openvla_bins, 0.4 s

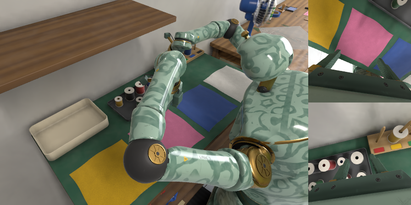R 46 -193 1032, -36 33 87, 73 -49 49, 61. L 47 41 723, 0 72 69, 53 -59 61, 110. Base. Camera 1480, 0 -72 -69

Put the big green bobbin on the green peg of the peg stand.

117 152 154 128 127 126 142 128 128 128 128 128 128 255 128 128 128
